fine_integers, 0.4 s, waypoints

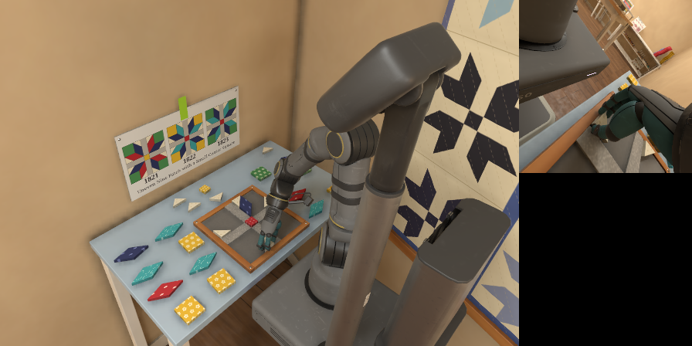R 271 20 849, 0 0 -100, -23 97 0, 22, tips 12 21 104, 18 54 105, 3 58 105. Base. Camera -220 557 1691, 55 -55 -63, -70 -72 1
27058,1996,84943,3617,-31172,61,2232,1205,2110,10449,1770,5380,10504,280,5824,10548,0,0,0

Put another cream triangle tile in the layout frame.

26917,1946,84712,3620,-31169,76,2576,1199,1894,10464,1796,5620,10512,268,6031,10567,21,-9,2
